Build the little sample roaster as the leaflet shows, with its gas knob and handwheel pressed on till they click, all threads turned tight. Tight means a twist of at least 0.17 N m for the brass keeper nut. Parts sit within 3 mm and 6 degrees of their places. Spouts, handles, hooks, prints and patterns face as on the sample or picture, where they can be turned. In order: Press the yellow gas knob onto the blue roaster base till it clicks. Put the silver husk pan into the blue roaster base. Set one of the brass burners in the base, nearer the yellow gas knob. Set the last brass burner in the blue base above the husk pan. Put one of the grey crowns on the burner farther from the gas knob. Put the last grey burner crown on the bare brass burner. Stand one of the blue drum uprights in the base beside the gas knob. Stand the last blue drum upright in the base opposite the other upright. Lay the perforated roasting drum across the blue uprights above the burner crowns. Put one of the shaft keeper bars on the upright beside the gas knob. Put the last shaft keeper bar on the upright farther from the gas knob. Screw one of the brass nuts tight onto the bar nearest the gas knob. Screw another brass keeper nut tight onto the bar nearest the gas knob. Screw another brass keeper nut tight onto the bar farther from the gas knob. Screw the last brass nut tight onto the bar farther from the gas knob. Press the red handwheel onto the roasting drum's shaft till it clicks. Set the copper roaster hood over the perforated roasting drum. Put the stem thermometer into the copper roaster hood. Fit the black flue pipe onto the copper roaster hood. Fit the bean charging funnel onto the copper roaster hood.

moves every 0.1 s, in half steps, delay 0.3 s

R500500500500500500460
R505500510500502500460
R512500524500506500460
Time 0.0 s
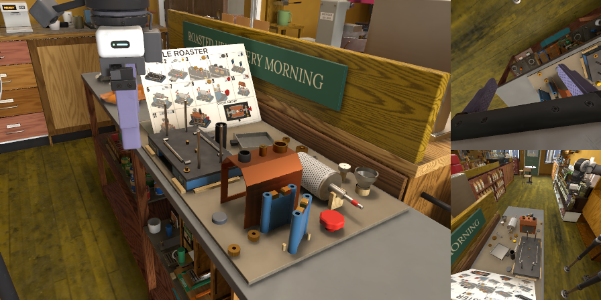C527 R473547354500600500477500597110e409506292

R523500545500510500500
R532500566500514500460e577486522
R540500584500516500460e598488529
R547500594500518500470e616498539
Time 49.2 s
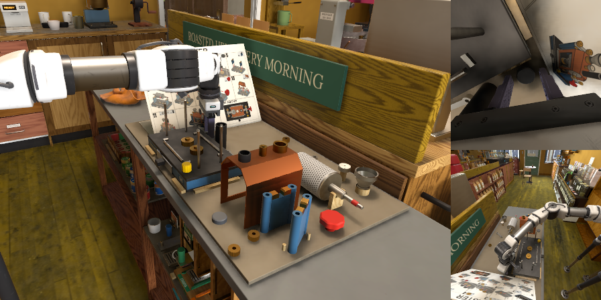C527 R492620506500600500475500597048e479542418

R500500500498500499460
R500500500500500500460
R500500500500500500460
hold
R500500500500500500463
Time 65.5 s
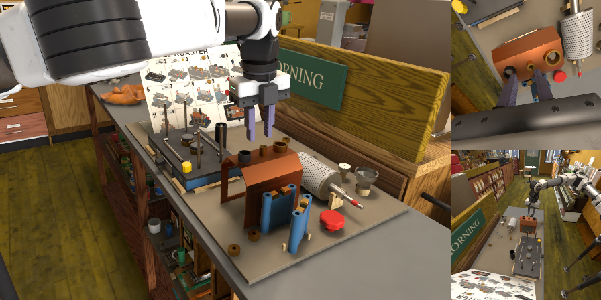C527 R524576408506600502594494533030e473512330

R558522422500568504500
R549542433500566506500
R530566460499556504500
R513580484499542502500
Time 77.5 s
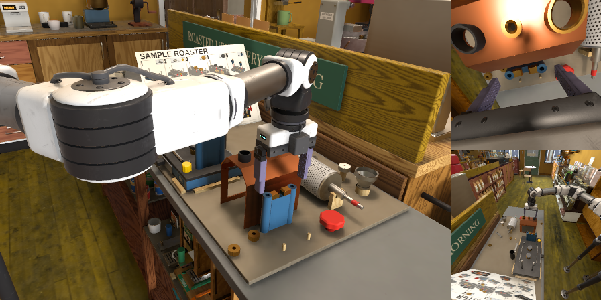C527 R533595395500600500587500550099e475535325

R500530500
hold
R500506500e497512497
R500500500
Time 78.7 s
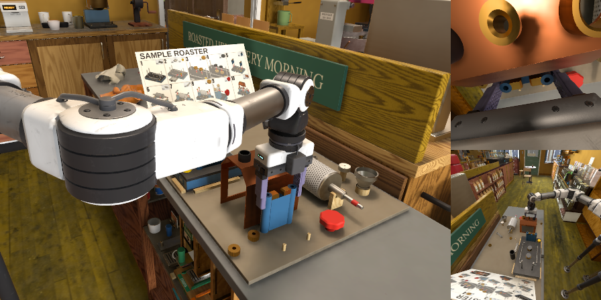C527 R533605395500600500587500550083e475541325

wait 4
R500482500
R500462500
R500432500
R500408500
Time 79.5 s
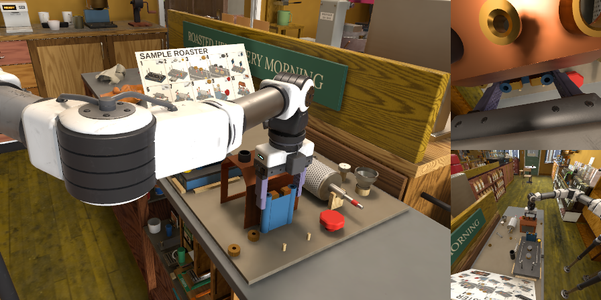C527 R533605395500600500587500550083e475541325

R500390500
R499382502
R497382503
R492384510
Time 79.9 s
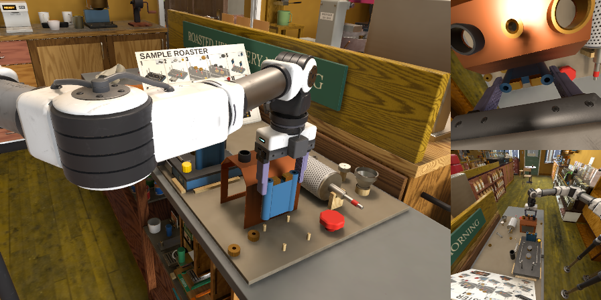C527 R533593395500600500587500550083e474535325

R476404534
R456428562
R441460585500498500500
R437482591
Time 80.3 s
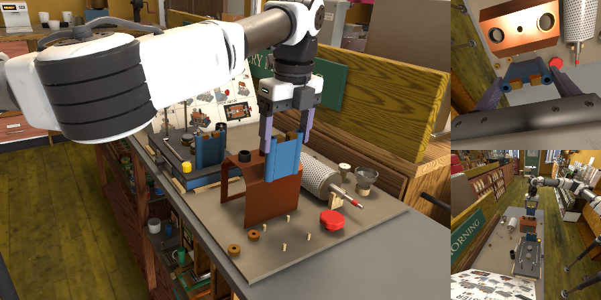C527 R533573395500600500587500549083e474523327

R435498595
R434500597
R434500599
R433498596
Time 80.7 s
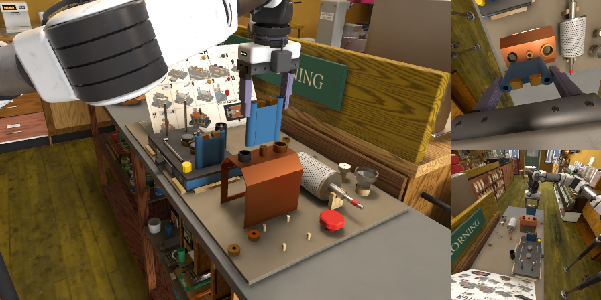C527 R524560408500600500587500550083e476517333

R433498596
R433498596
R434498597
R434498597
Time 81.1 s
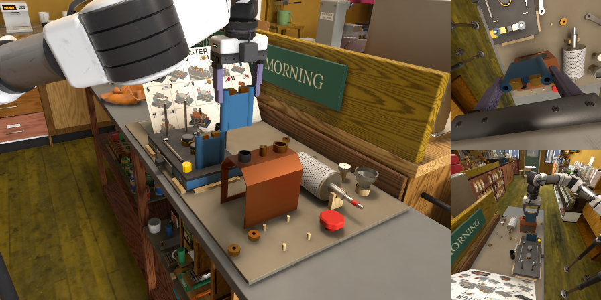C527 R509561429500600500587500550083e481514344

R433496596
R433498596
R433498596
R434498597
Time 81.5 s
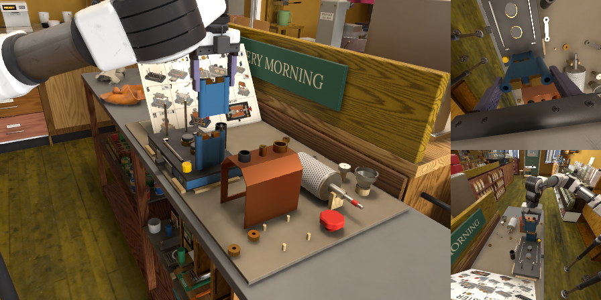C527 R496561448500600500587500550083e484512359

R434496597
R435498595
R437502589
R445506580502500501500
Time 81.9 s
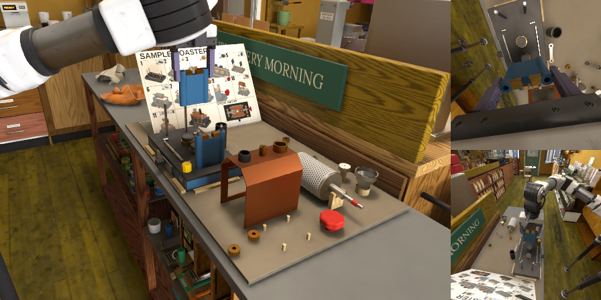C527 R482561468500600500587500550083e485510377

R464514555
R480520529
R494514510
R497504501
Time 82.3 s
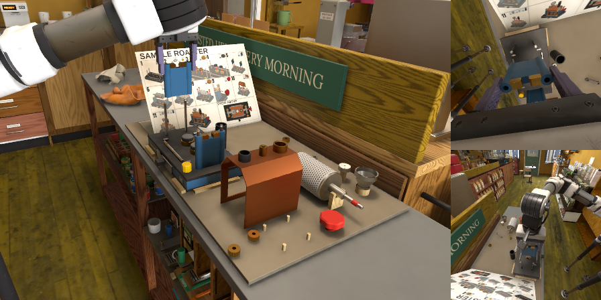C527 R471561484500600500587500550083e483509396

hold
R501498498
hold
R503502499
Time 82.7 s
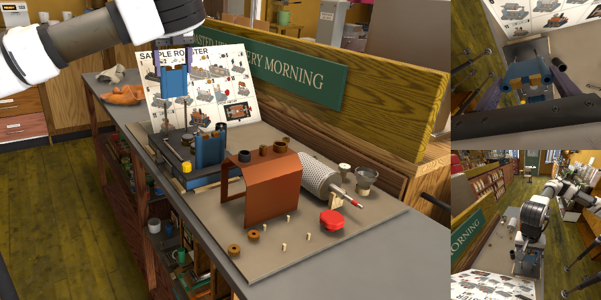C527 R467564490500600501587500550083e482511400

R503506499
R503508499
R503508499
R502508501
R502510501500502500500
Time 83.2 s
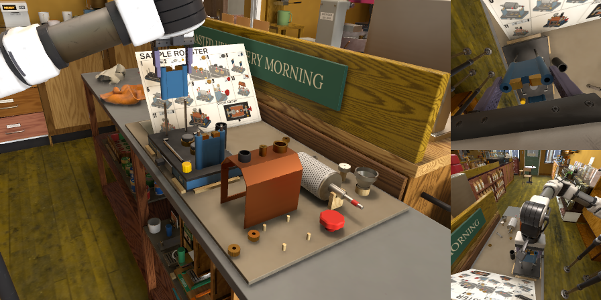C527 R467565489500600501587500550083e482511399

R500510500
R500510500
R501512498
R501512498
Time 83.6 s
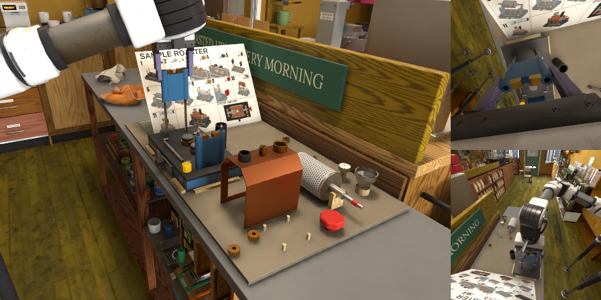C527 R468567489500600501587500550083e483512399

R501508498
hold
hold
hold
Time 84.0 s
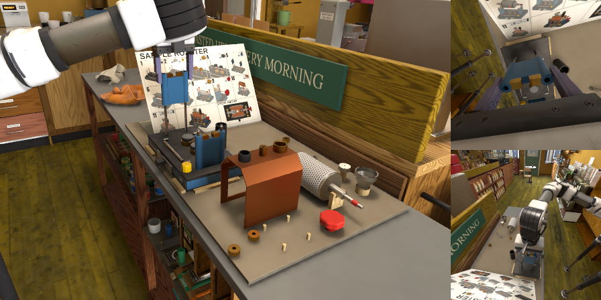C527 R468569490499600501587500549083e483513399

R501514498
R501532498e505522504
R503552499
R502564501
R503572499
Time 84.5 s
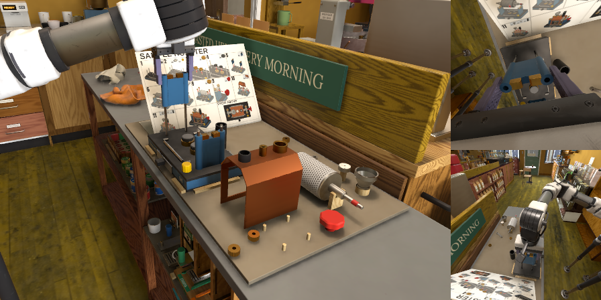C527 R467570490499600501587500549083e483514399

R503572499
R503562497
R503548497
R503534497
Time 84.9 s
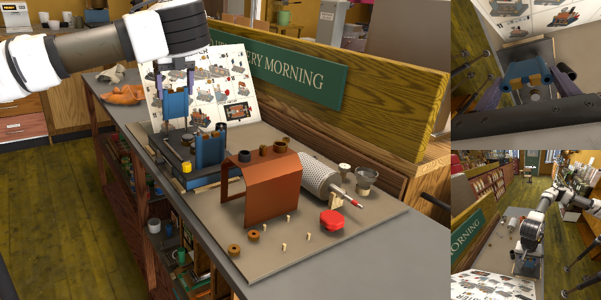C527 R467583490499600501587500549083e485521400

R503522497
R503512497
hold
hold
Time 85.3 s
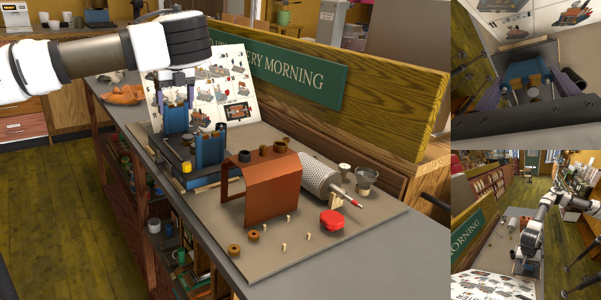C527 R467592490499600501587500549083e485526400

R500498500500500500500
hold
hold
hold
R500500500500500500514
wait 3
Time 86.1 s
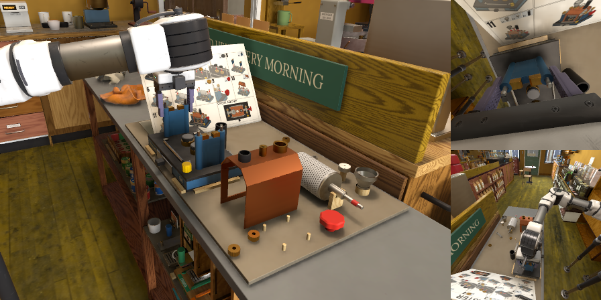C527 R467594490500600501587500549083e486526400

hold
hold
hold
R503484499
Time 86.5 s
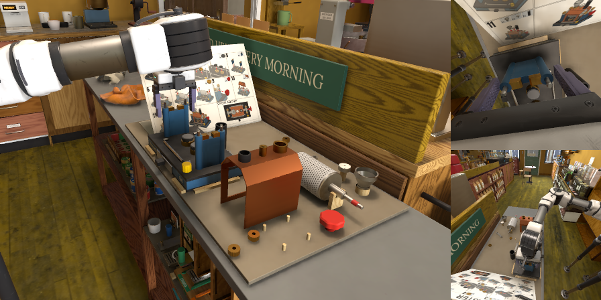C527 R467594490500600501587500549097e486526400

R503466497
R501438496
R490424492
R457434477
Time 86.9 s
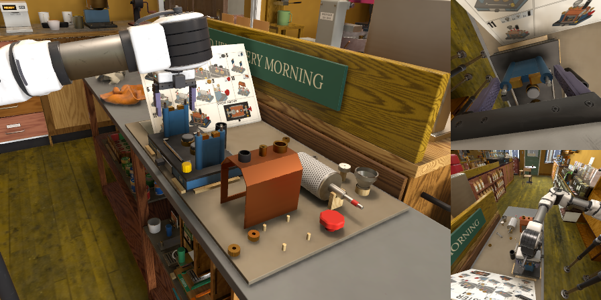C527 R467593490500600501587500549097e486526400

R422462457
R401486445498498499500
R400496442
R400500444
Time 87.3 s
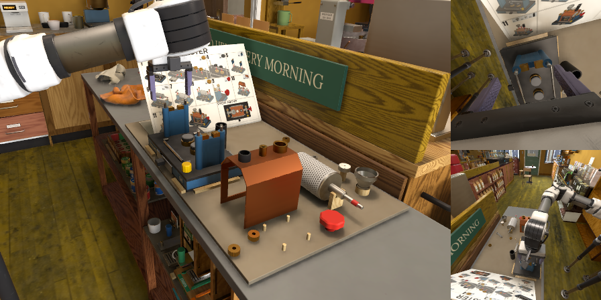C527 R462580486500600501587500549097e485519398

R400502444
R398500443
R398500443
R404500448
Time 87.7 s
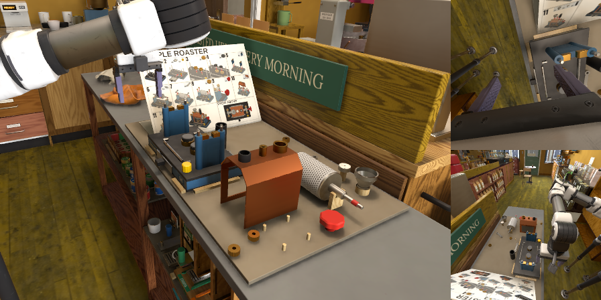C527 R445579476500600501587499550097e485515394

R417502453
R438500465
R456500474
R476500489
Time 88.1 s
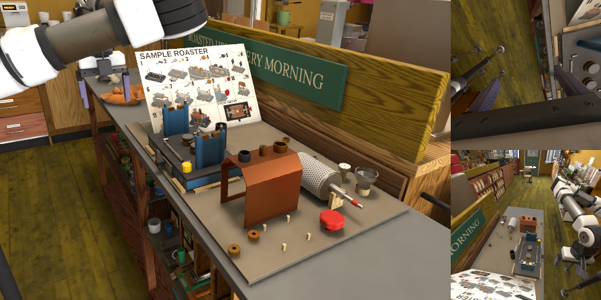C527 R423579464501600501587499550097e483511395

hold
hold
hold
B504500500
